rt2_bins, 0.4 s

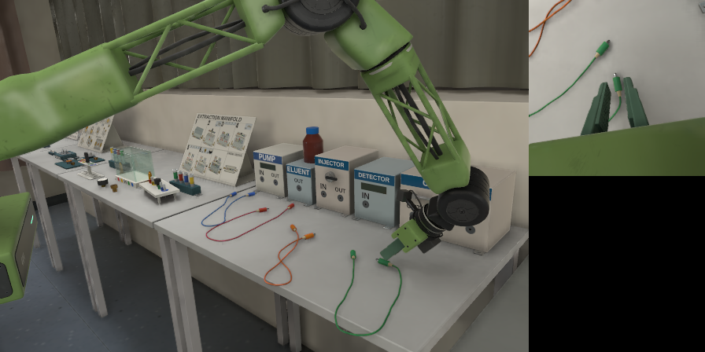R 895 -139 30, -18 65 -74, 96 27 0, 23. Base. Camera 306 -784 489, 40 87 -28, 90 -43 -8

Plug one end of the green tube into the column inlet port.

0 126 133 111 126 128 128 199 128 128 128
